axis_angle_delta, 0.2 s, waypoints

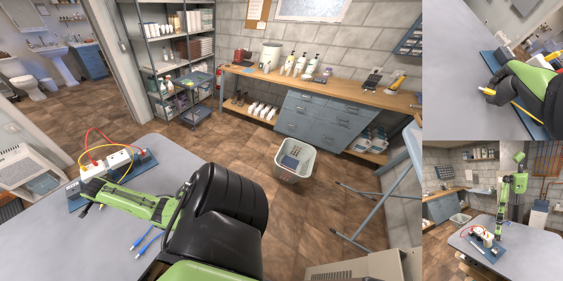R 630 -241 19, -2 -7 -100, 99 -12 -1, 15, tips 15 31 125, 24 62 125, 7 62 125, -10 40 66. Base. Head -77 44. Camera 68 -80 696, 16 -70 -69, -98 -22 0

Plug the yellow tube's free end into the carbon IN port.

position: 0.0 0.0 0.0; gripper: 0.0; thumb: 0.0 0.5 0.0; index: 0.0 -0.5 0.0; middle: 0.0 -0.5 0.0; ring: 0.0 0.0 0.0
base: 0.0 0.0 0.0
